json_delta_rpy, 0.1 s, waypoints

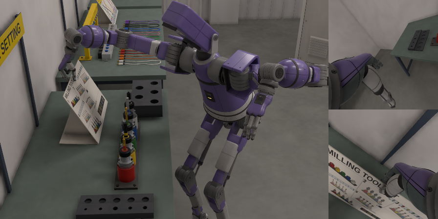R 462 -538 257, -26 26 -93, 66 -65 -37, 0, tips 15 42 123, 23 55 125, 7 55 125, -10 42 57. L 335 429 322, 0 0 -100, -99 -17 0, 96, tips 15 12 123, 21 -106 124, 4 -106 125, -13 -107 122. Base. Camera 1569 1148 1217, -62 -60 -50, -69 73 -1

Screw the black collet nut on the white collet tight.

{"right": {"position": {"x": -43.3, "y": -27.0, "z": 0.0}, "rotation": {"roll": 0.1, "pitch": 0.1, "yaw": -0.1}, "thumb": {"thumb_x": 0.9, "thumb_y": 14.0, "thumb_z": -5.0}, "index": {"index_x": -1.4, "index_y": -7.9, "index_z": -3.0}, "middle": {"middle_x": -1.3, "middle_y": -7.2, "middle_z": -3.5}, "ring": {"ring_x": 0.0, "ring_y": 0.0, "ring_z": -0.3}}, "left": {"position": {"x": -0.6, "y": 0.0, "z": 0.5}}, "base": {"forward": -0.2, "left": 0.0, "turn_left": 0.1}}
